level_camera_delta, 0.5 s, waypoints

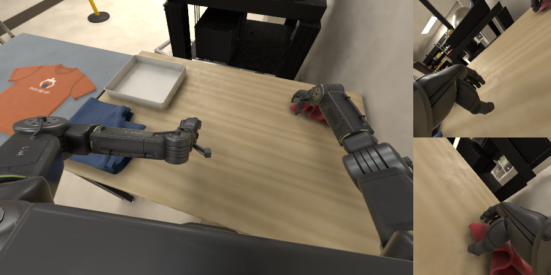R 397 583 524, 0 100 2, 10 -2 99, 60, tips 13 3 104, 18 75 106, 3 76 105, -11 76 102, -24 78 91. L -38 530 344, 5 97 25, -18 26 -95, 44, tips 13 -11 104, 18 -67 105, 3 -68 105, -11 -68 102, -23 -69 92. Base. Head 8 58. Camera 601, 0 85 53, 100 0 0

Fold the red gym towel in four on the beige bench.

R498509500500500500501t500500500i500500500m500500500r500500500l500500500 L500500500500500500501t500500500i500499500m500500500r500500500l500500500 B500500500 E501500
